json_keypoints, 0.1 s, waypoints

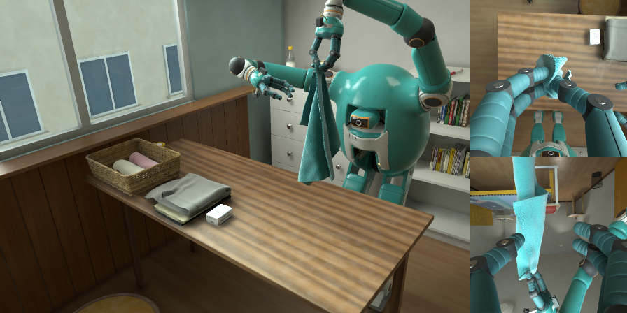R 480 -174 1192, -2 92 -38, -100 -3 -1, 60, tips 0 -39 145, 12 38 147, -12 38 147. L 541 12 1322, 38 0 -93, -3 -100 -1, 0, tips 0 9 145, 12 -8 147, -12 -7 147. Base. Camera 1623 623 1557, -67 -62 -40, -66 75 -6
{"right": {"points": [482.2, -285.2, 1237.3, 519.2, -173.1, 1192.0, 439.8, -175.3, 1191.4], "thumb": [0.0, -38.7, 145.4], "index": [11.5, 38.0, 146.7], "middle": [-11.5, 37.8, 146.5]}, "left": {"points": [495.9, 12.5, 1432.6, 540.8, 2.0, 1321.4, 541.5, 22.0, 1321.6], "thumb": [0.0, 8.9, 145.3], "index": [11.5, -7.9, 146.8], "middle": [-11.5, -6.9, 146.5]}, "base": [0.0, 0.0, 0.000]}

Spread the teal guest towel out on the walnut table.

{"right": {"points": [482.7, -285.2, 1236.5, 519.4, -173.1, 1190.9, 439.9, -175.4, 1190.7], "thumb": [0.0, -39.0, 145.4], "index": [11.5, 38.8, 146.7], "middle": [-11.5, 38.0, 146.5]}, "left": {"points": [495.9, 12.4, 1432.5, 540.7, 1.8, 1321.2, 541.3, 21.8, 1321.4], "thumb": [0.0, -4.4, 139.6], "index": [11.5, 2.7, 142.5], "middle": [-11.5, 2.7, 142.3]}, "base": [-0.2, -0.2, 0.000]}
